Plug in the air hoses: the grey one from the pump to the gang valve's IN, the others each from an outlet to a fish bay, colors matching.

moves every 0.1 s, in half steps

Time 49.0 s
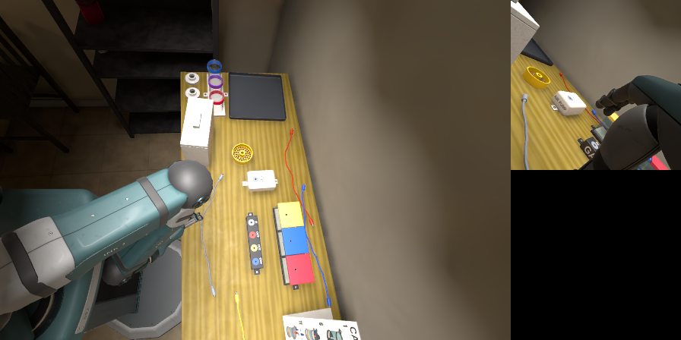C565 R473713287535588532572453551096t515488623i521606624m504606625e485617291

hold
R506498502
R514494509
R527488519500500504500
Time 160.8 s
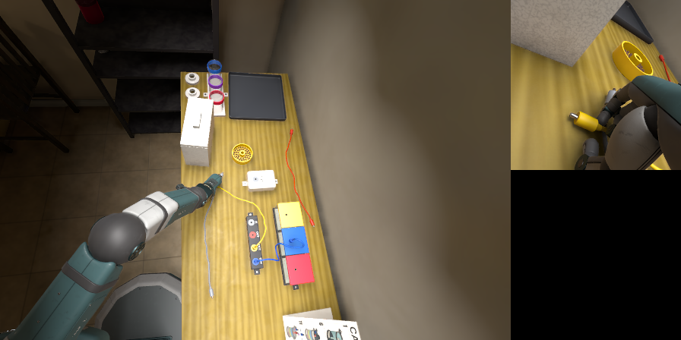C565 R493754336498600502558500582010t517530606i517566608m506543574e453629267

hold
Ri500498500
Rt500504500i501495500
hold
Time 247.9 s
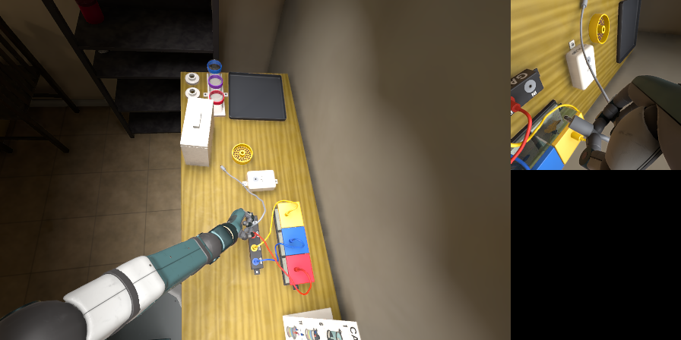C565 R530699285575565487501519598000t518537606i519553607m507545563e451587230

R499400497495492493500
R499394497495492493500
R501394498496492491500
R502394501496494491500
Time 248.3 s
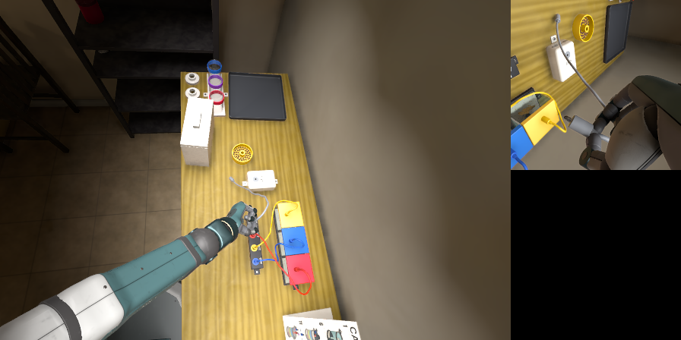C565 R530677284579560489497522597000t518537606i519553607m507545563e440578221

R502394501495494493500
R501394498497494494500
R501394498497496494500
R501394498497496494500
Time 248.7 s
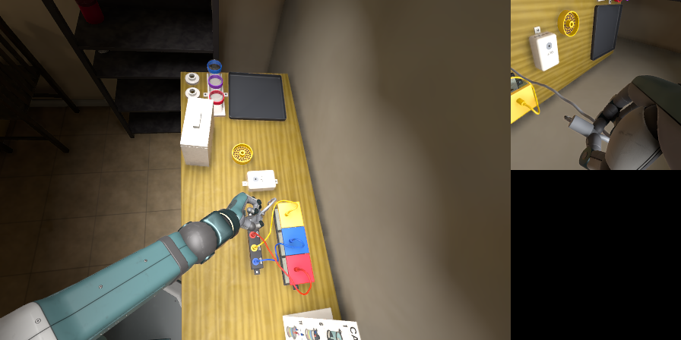C565 R530654285583555491494525597000t518537606i519553607m507545563e430572214

R500394500497496494500
R500396500497496494500
R501406498496496495500
R503420499497496496500
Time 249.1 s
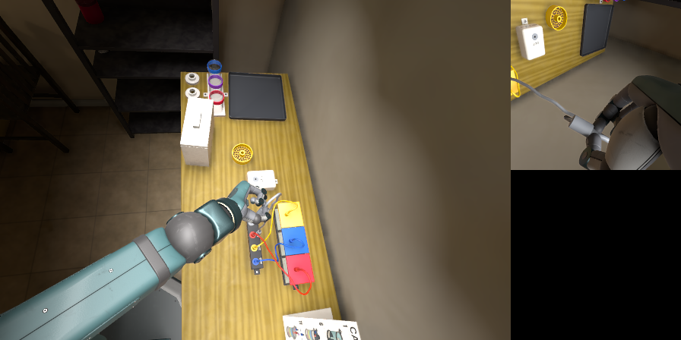C565 R530632285585552492492528596000t518537606i519553607m507545563e424570208

R503442499499498497500
R500464500
R500484500
hold
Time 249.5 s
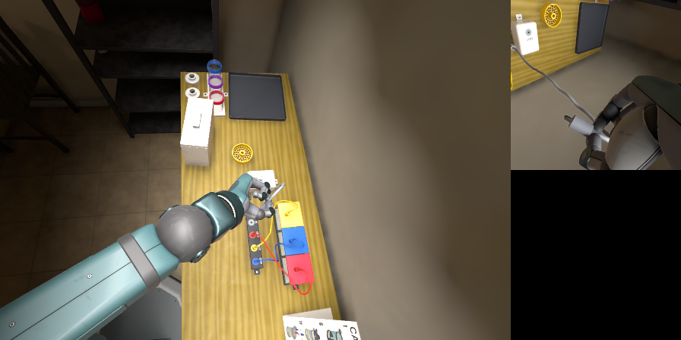C565 R530623285586551493491529595000t518537606i519553607m507545563e422569207

hold
R501500498
hold
hold
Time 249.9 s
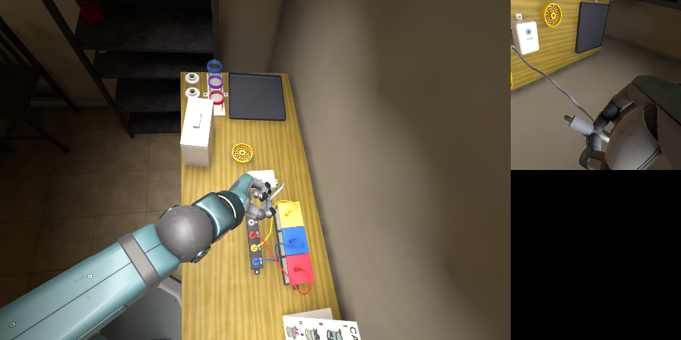C565 R531623285586551493491529595000t518537606i519553607m507545563e422569207

B501500500
B506500500
B516500500
B526500500
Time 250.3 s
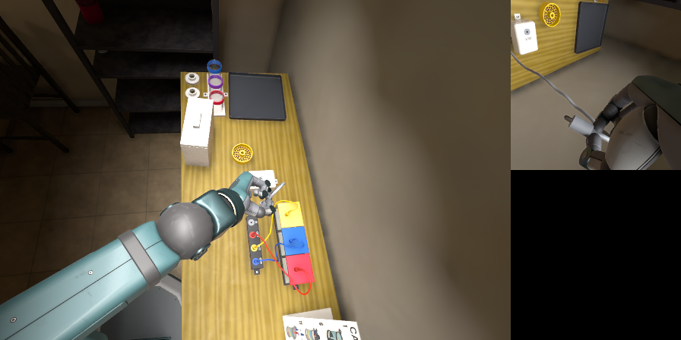C565 R530622287586551493491528596000t518537606i519553607m507545563e422569210

R501502507498500499500 B536500500
B544500500
B552500500
B557500500
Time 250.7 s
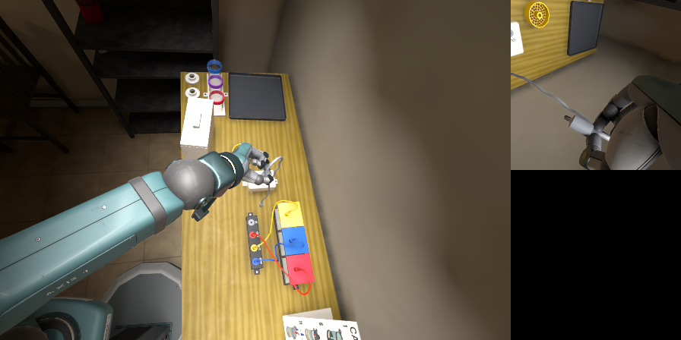C565 R530622305586550493491529595000t518537606i519553607m507545563e422569228

B563500499
B567500499
B569500499
B569500500
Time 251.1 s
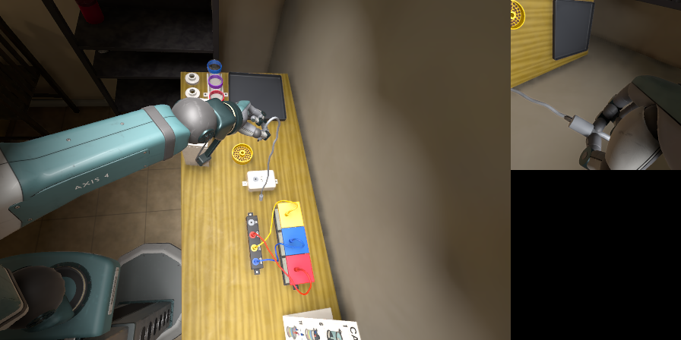C565 R530623334586550493491529595000t518537606i519553607m507545563e421569256

B568500500
B566500500
B563500500
B558500500
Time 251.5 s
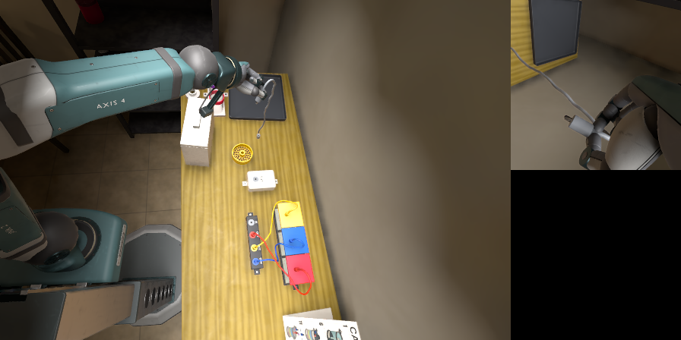C565 R529623362586550492491529595000t518537606i519553607m507545563e421569285

B551500499
B543500499
B534500500
B525500500
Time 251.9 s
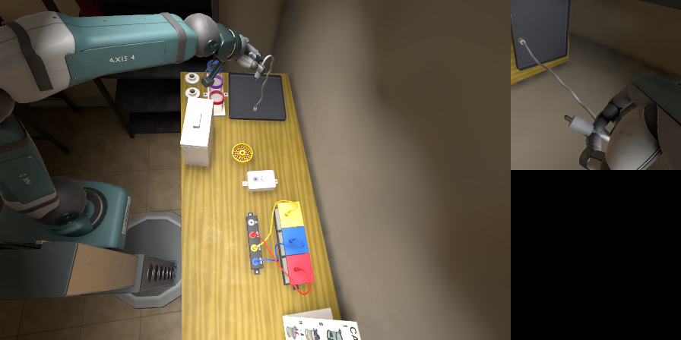C565 R529623382586550492492529595000t518537606i519553607m507545563e421569304

B515500500
hold
hold
hold
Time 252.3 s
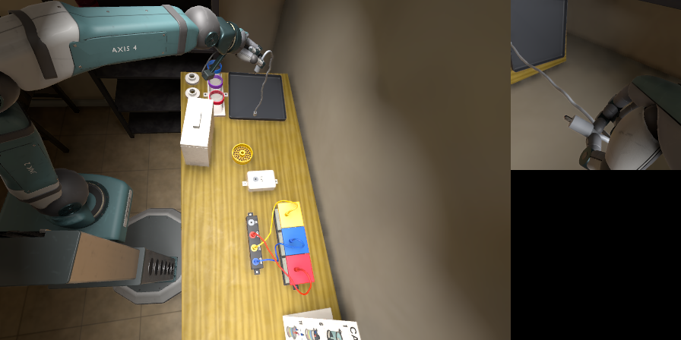C565 R529623385586550492492529595000t518537606i519553607m507545563e421569308

hold
hold
hold
hold
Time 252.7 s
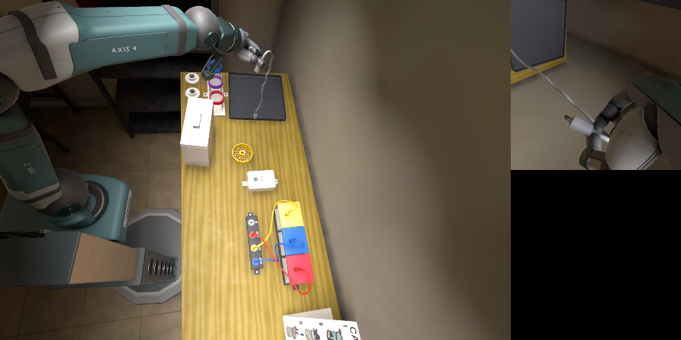C565 R529623385586550492492529595000t518537606i519553607m507545563e421569308

hold
R500500500500500500500
R501500498
R508502493500502500500
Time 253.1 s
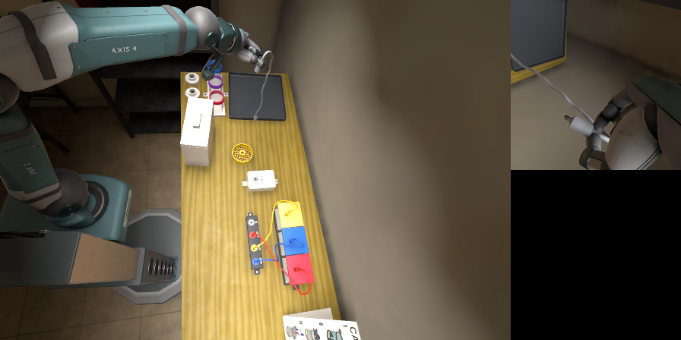C565 R529623385586550492492529595000t518537606i519553607m507545563e421569308

R518508485500504500500
R533516473500508500500
R548520458500512500500
R561524447500514500500
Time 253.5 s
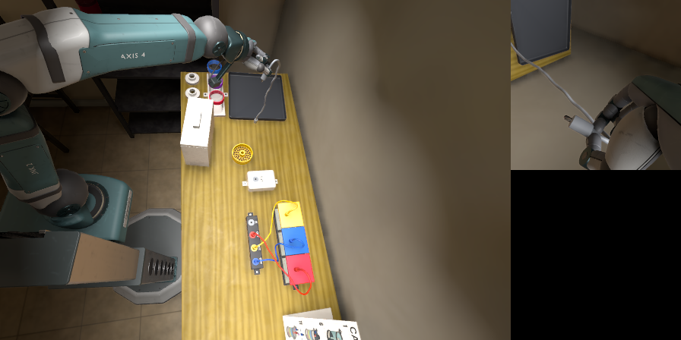C565 R536625379585550487497529596000t518537606i519553607m507545563e424570309

R570530440500516500500
R572530437501516498500
R572530437501516498500
R572532437500516500500
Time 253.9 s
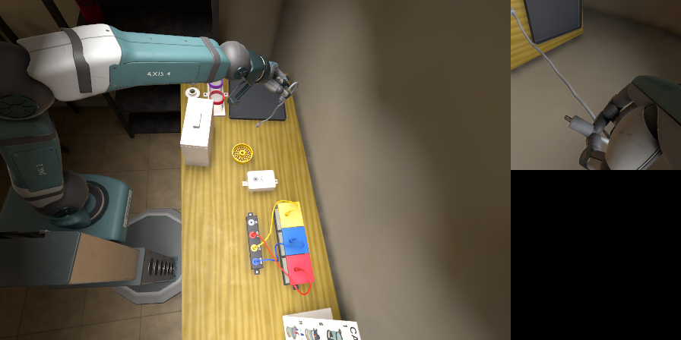C565 R551632366584550477509529595000t518537606i519553607m507545563e431572310

R569534438500516500500
R561540444501512498500
R551546453499510497500
R537554466499508497500
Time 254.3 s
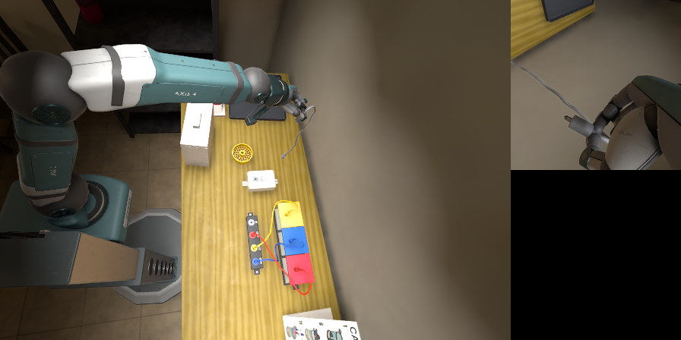C565 R564641355581550469518529594000t518537606i519553607m507545563e441576311

R527562476502506497500
R514566487503504495500
R502570492
R493570487500502496500
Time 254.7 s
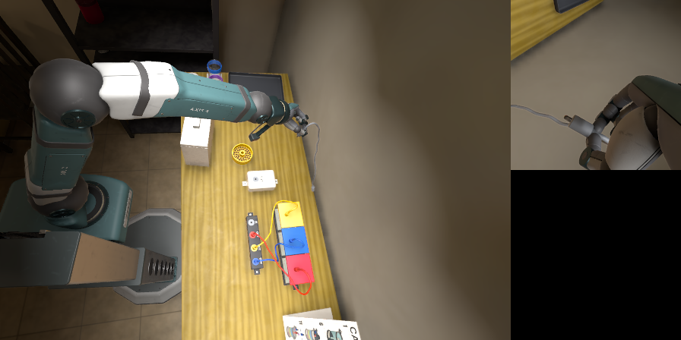C565 R567655351581548468522527594000t518537606i519553607m507545563e447579312

R486566476500502496500
R476556457501506498500
R467548440500508500500
R463544434500508500500
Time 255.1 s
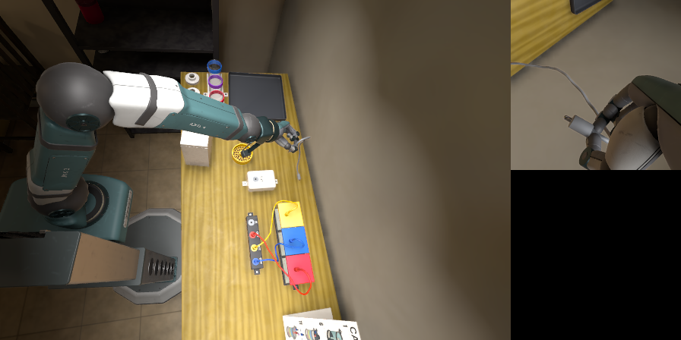C565 R563667342581547465525526593000t518537606i519553607m507545563e448580311

R463542431500510500500
R463542431502512501500
R464544430501512503500
R466550433503512504500
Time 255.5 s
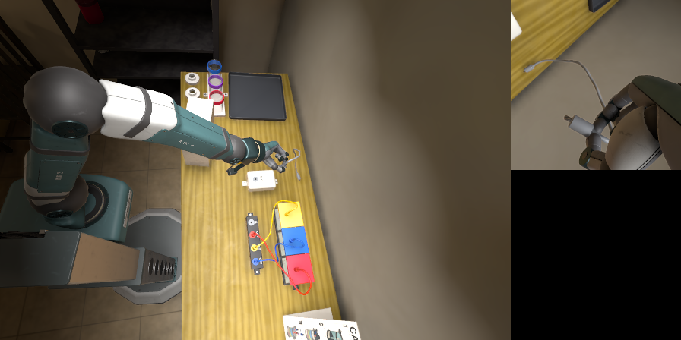C565 R554677328578548459532525591000t518537606i519553607m507545563e446578307

R468556434504514505500
R468564434506516506500
R468570434507518508500
R469576437510520510500
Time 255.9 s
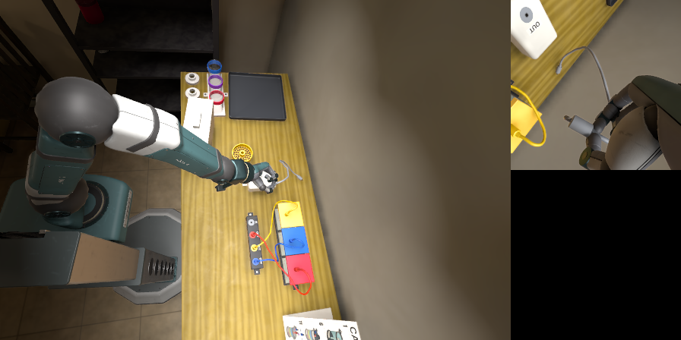C565 R547690314571553453542523588000t518537606i519553607m507545563e451580304

R469580440512522511500
R470582442512522511500
R474578444511522509500
R475572450511520509500
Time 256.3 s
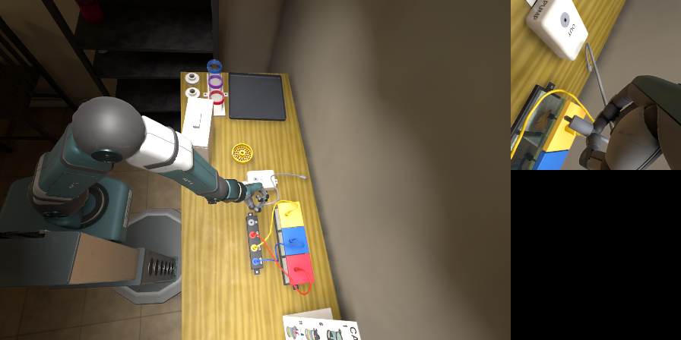C565 R540708302558562448554519582000t518537606i519553607m507545563e460587301

R478562458510518508500
R483544468506512506500
R490526481503508504500
R496510491
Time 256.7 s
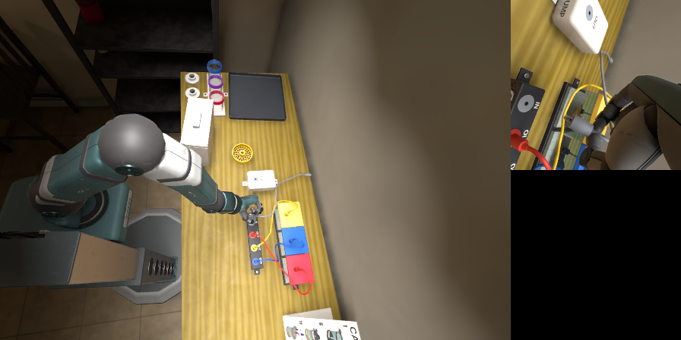C565 R536718295550567446561517577000t517537606i519553607m507545563e466592299

R499502497
hold
hold
R500500500
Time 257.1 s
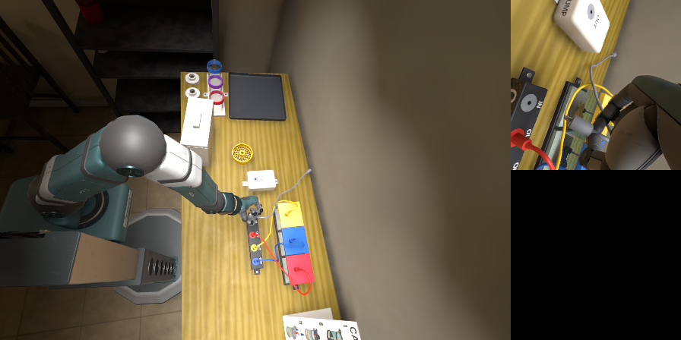C565 R536719295550567446561517577000t517537606i519553607m507545563e466592298

hold
hold
R500490500
R500478500498498499500
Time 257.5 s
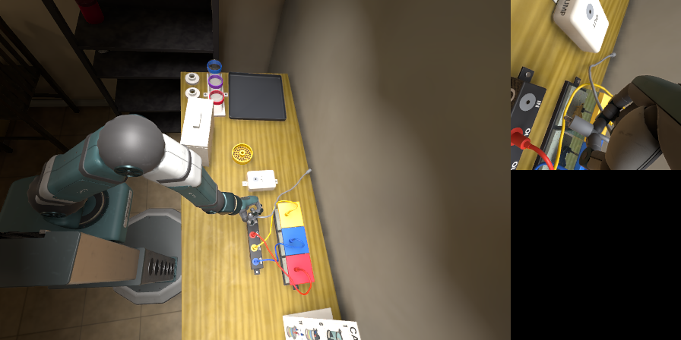C565 R536717295550567445561517577000t517537606i519553607m507545563e466592298

R499454502495494497500
R499432502490492497500
R499414502490490497500
R498404503489490496500
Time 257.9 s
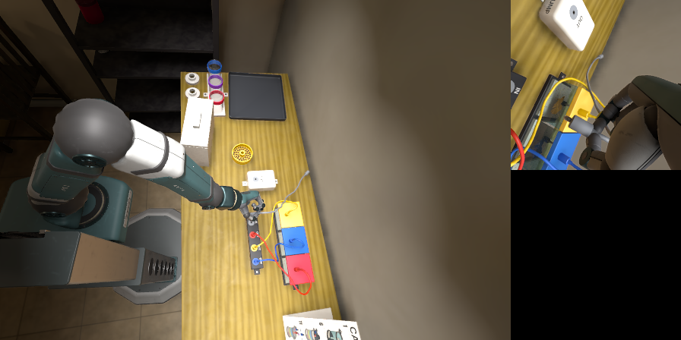C565 R536702295555562444556521580000t518537606i519553607m507545563e455583298

R499400506489488496500
R500400509489488496500
R504404521490486494500
R507406533490484494500
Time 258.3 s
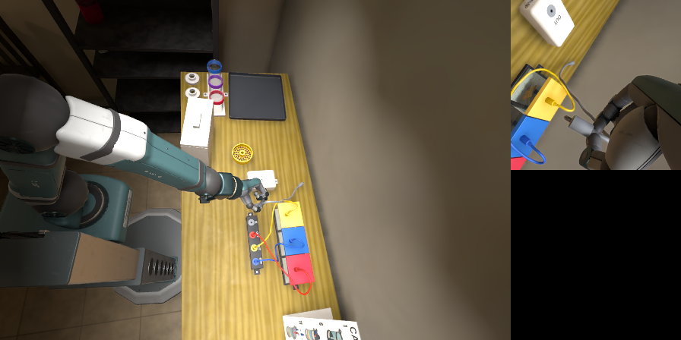C565 R537680299563555445549526583000t518537606i519553607m507545563e438573298

R510414549490482497500
R513422564493482496500
R515434579495480497500
R517444589497480498500
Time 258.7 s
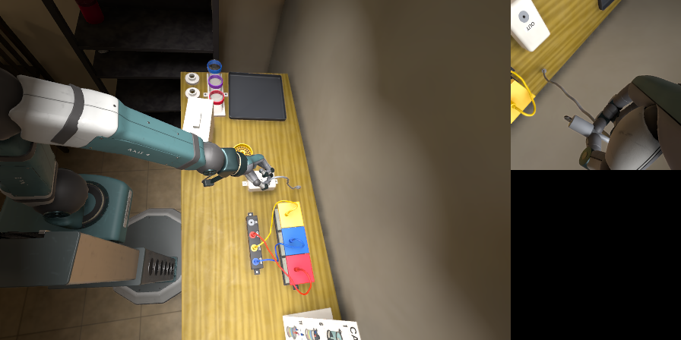C565 R540664313572551453537529588000t518537606i519553607m507545563e427570300

R518454595498480499500
R518462599501480498500
R518466604501480498500
R517466605501482498500
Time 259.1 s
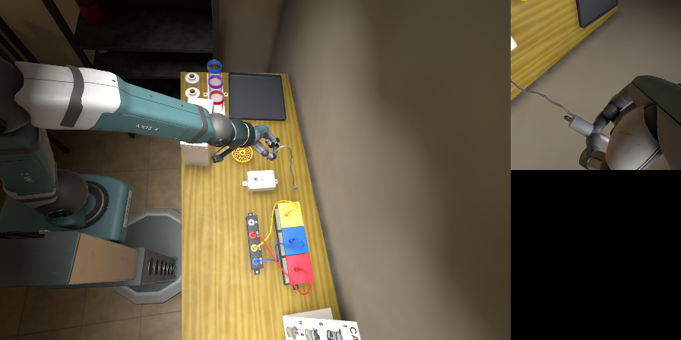C565 R544656334578550463525530592000t518537606i519553607m507545563e427570303

R517466605500482500500
R517466605500482500500
R518466604501484498500
R518466604501484498500
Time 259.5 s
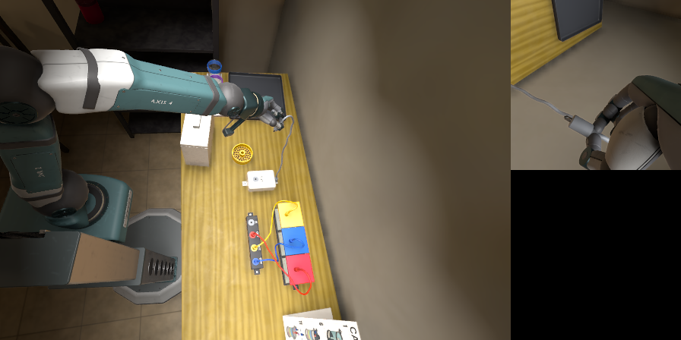C565 R549648356582550473513529595000t518537606i519553607m507545563e432572308

R515468597501486498500
R513472585501488498500
R508480564501492498500
R505486541500494500500
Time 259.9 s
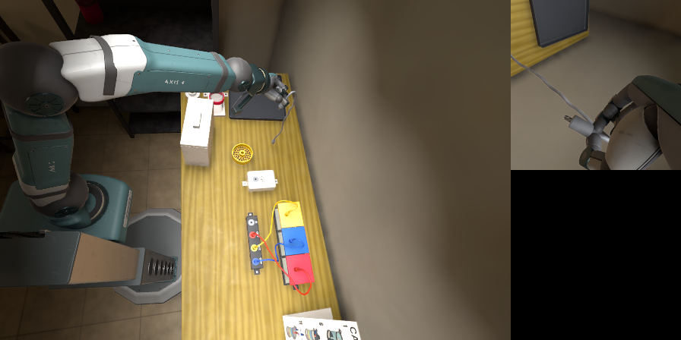C565 R551643372584550480506529596000t518537606i519553607m507545563e436575314

R502492522
R500496509
hold
R499500502501500498500
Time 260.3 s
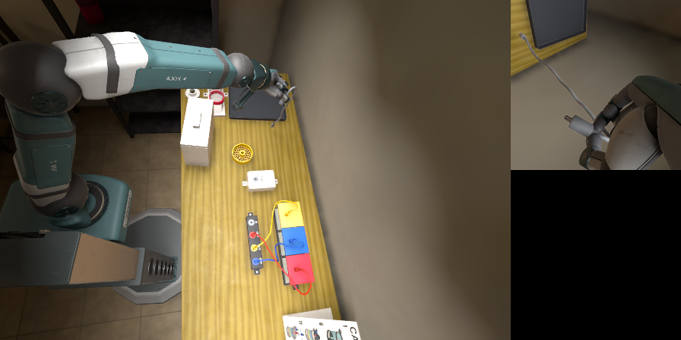C565 R552643374584550481505529596000t518537606i519553607m507545563e437575315

hold
hold
hold
hold
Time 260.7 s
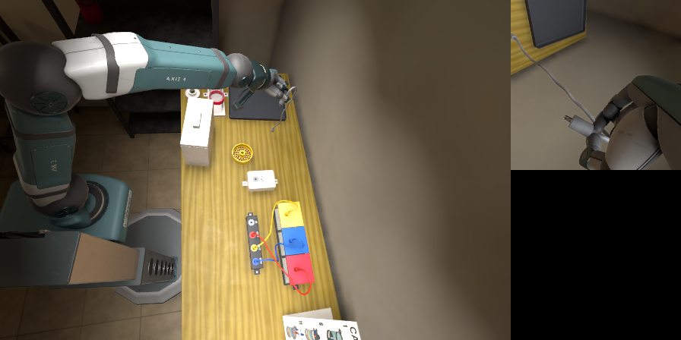C565 R552643374585550481505529596000t518537606i519553607m507545563e437575315

hold
hold
hold
hold
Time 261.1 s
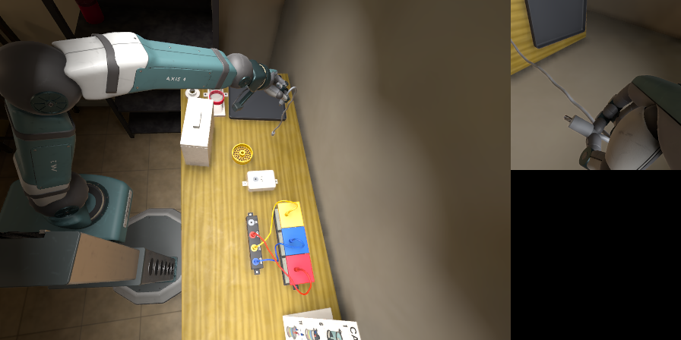C565 R552643374585550481505529596000t518537606i519553607m507545563e437575315

hold
hold
hold
hold
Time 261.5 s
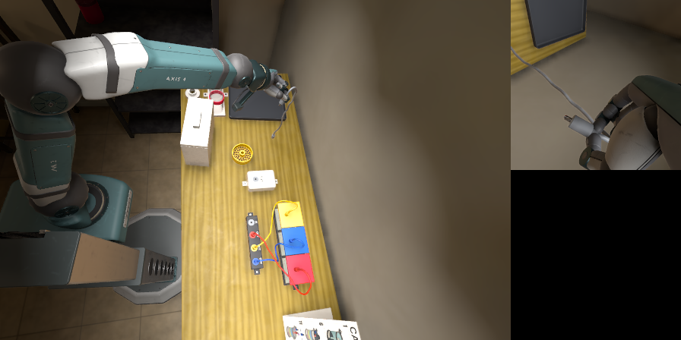C565 R552643374585550481505529596000t518537606i519553607m507545563e437575315

hold
hold
hold
hold
